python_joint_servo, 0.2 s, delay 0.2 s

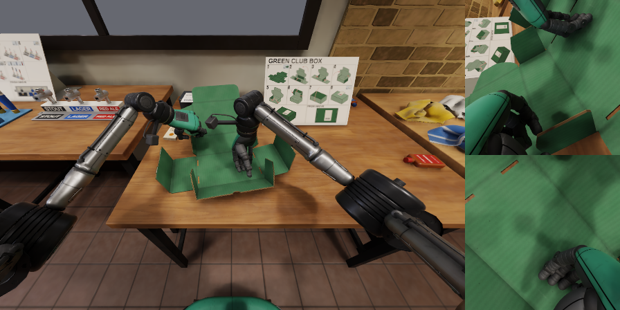R joints 72 14 -54 79 54 -108 29, 512 -41 39, -57 -21 -80, 75 28 -60, 65, tips 15 7 125, 21 85 125, 4 87 125, -13 88 122, -27 89 109. L joints 59 31 -32 85 64 -72 -59, 649 152 71, 40 9 -91, -22 98 0, 11, tips 18 -28 106, 18 -66 108, 6 -43 74, -10 -41 66, -21 -39 59. Torso joints 174. Base. Head 0 32. Camera 178 0 440, 71 0 -70, 0 -100 0
right.servo_j([1.250, 0.242, -0.937, 1.380, 0.938, -1.889, 0.504])
right.gripper.move(0.065)
right.move_thumb(0.015, 0.007, 0.125)
right.move_index(0.021, 0.085, 0.125)
right.move_middle(0.004, 0.087, 0.125)
right.move_ring(-0.013, 0.088, 0.122)
right.move_little(-0.027, 0.089, 0.109)
left.servo_j([1.035, 0.540, -0.558, 1.484, 1.120, -1.262, -1.024])
left.gripper.move(0.011)
left.move_thumb(0.018, -0.028, 0.106)
left.move_index(0.018, -0.066, 0.108)
left.move_middle(0.006, -0.043, 0.074)
left.move_ring(-0.010, -0.041, 0.066)
left.move_little(-0.021, -0.039, 0.059)
torso.move(0.174)
base.move(0.000, 0.000, 0.000)
head.move(-0.001, 0.564)

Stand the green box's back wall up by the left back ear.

right.servo_j([1.247, 0.231, -0.949, 1.342, 0.936, -1.879, 0.490])
right.gripper.move(0.088)
right.move_index(0.022, 0.115, 0.119)
right.move_middle(0.004, 0.103, 0.125)
right.move_little(-0.027, 0.090, 0.109)
left.servo_j([1.044, 0.531, -0.560, 1.458, 1.122, -1.258, -1.039])
left.gripper.move(0.010)
left.move_thumb(0.018, -0.029, 0.106)
left.move_index(0.018, -0.065, 0.108)
left.move_middle(0.006, -0.044, 0.074)
left.move_ring(-0.010, -0.040, 0.066)
left.move_little(-0.021, -0.040, 0.058)
torso.move(0.173)
